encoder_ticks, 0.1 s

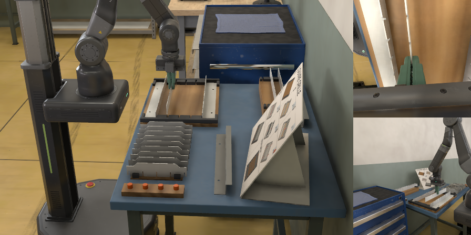R joints -6 27 119 4 34 -87, 372 -26 78, 0 4 -100, 100 0 0, 1. Torso joints 464. Base. Camera 584 -1817 853, -10 89 -45, 100 9 -3
1981,2355,3404,2089,2430,1056,1,464,0,0,2048

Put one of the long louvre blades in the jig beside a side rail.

1980,2366,3407,2091,2415,1056,0,464,0,0,2048
